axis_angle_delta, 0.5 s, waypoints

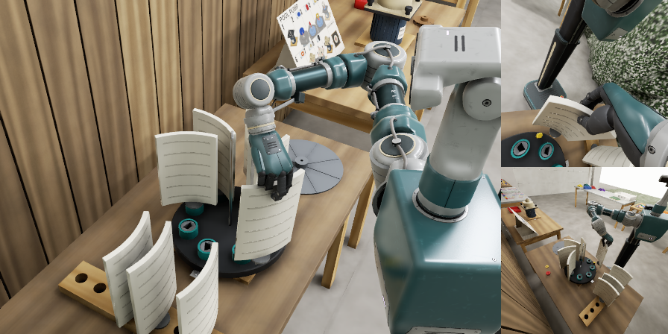R 273 -288 1031, 1 0 -100, -46 89 0, 5, tips 14 37 124, 24 57 126, 6 57 125, -11 42 56, -22 41 51. Base. Camera 337 551 1801, -1 -76 -64, -100 -3 4

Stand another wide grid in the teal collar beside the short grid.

position: -1.4 -7.6 1.0; rotation: 0.01 0.01 -1.00 16.7; gripper: 0.0; thumb: 1.0 5.0 -3.6; index: -0.7 -3.0 -1.6; middle: -0.1 -2.6 -1.7; ring: 0.0 0.0 0.0; little: 0.1 -0.1 0.1
base: 0.0 0.0 0.0
